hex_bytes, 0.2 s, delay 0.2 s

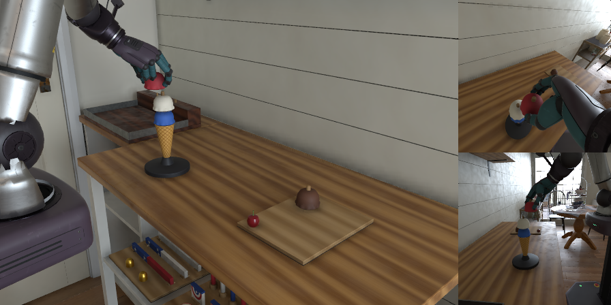R -195 221 1091, 14 89 44, 95 0 -30, 46, tips 14 17 124, 24 76 125, 7 78 126, -10 43 56, -22 42 51. Camera 493, 0 36 93, 100 1 0

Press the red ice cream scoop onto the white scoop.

7F780B837800800800AF2800800800800800800800800800800800800800800800
